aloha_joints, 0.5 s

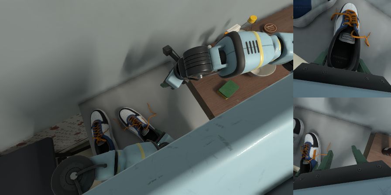R joints 121 56 -91 120 -101 74 45, 509 -222 209, 40 14 -90, 34 -94 0, 59. L joints 116 -6 -118 119 -127 95 144, 371 -19 53, 62 12 -78, 22 -98 2, 73. Torso joints 438. Base. Camera 307 -37 744, 33 -11 -94, -59 -80 -11
[2.019, -0.096, -2.055, 2.077, -2.217, 1.655, 2.519, 0.67, 2.109, 0.984, -1.588, 2.089, -1.770, 1.300, 0.791, 0.54, 0.438, 0.000, 0.000, 0.000]

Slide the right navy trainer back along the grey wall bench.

[1.980, -0.160, -2.005, 1.910, -2.137, 1.701, 2.536, 1.00, 2.109, 0.983, -1.588, 2.090, -1.770, 1.300, 0.792, 0.54, 0.438, 0.000, 0.000, 0.000]
